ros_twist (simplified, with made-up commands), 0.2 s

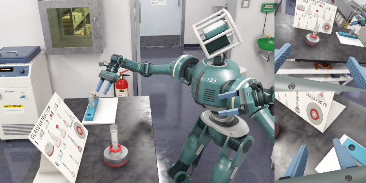R 524 -395 214, 66 24 -71, 34 -94 0, 50. L 300 288 358, 63 -70 -33, -71 -69 12, 110. Base. Camera 1079 943 887, -46 -78 -43, -85 52 -3

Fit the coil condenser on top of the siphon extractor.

right_twist: {linear: {x: -0.048, y: -0.241, z: -0.029}, angular: {x: 0.01, y: -0.01, z: -0.22}}
right_gripper: {position: 0.050}
left_twist: {linear: {x: 0.000, y: 0.000, z: 0.000}, angular: {x: 0.00, y: 0.00, z: 0.00}}
left_gripper: {position: 0.110}
cmd_vel: {linear: {x: 0.000, y: 0.000}, angular: {z: 0.00}}
